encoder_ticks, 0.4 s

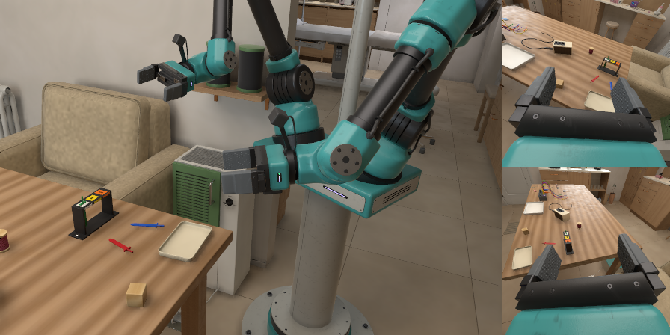R joints -10 16 146 4 -62 144, 531 -229 270, 98 15 -12, 18 -95 25, 94. L joints 15 30 109 107 49 24, 646 217 227, 76 -64 -14, -65 -76 -3, 92. Camera 1102 746 561, -63 -65 -42, -74 67 6
1939,2234,3705,2095,1339,3684,94,2213,2393,3285,3263,2606,2321,92

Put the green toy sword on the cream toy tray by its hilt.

1940,2234,3705,2093,1339,3685,94,2132,2504,3189,3249,2599,2341,70
